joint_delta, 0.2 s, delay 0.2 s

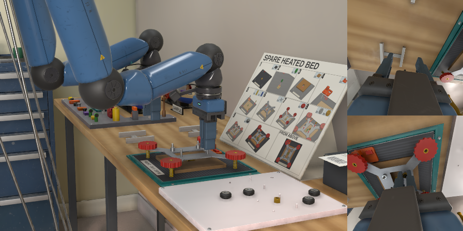R joints -18 12 92 0 -104 18, 490 -85 51, 0 0 -100, -2 -100 0, 12. L joints 1 3 108 0 -111 -2, 447 226 75, 0 1 -100, -1 -100 -1, 64. Torso joints 727. Base. Camera -97 -1289 405, 37 91 -20, 93 -38 0

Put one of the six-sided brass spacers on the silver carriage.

R501498479500523499489 B500500500
